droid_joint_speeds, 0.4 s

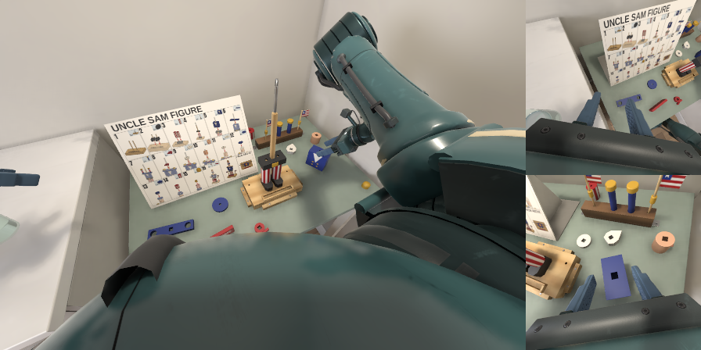R joints 100 16 131 96 113 76 -146, 426 -490 101, 59 27 -76, 42 -91 1, 63. L joints 109 74 -96 118 -82 63 4, 466 253 332, 43 -37 -82, -65 -76 0, 45. Torso joints 393. Base. Head -29 52. Camera 95 -36 574, 54 -30 -78, -48 -88 0

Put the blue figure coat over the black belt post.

[-0.31, -0.11, -0.05, -0.13, 0.27, 0.12, 0.09, 0.42, 0.01, 0.00, 0.01, 0.00, 0.01, 0.01, 0.00, 0.59, -0.005, 0.000, 0.000, 0.000, 0.00, 0.00]
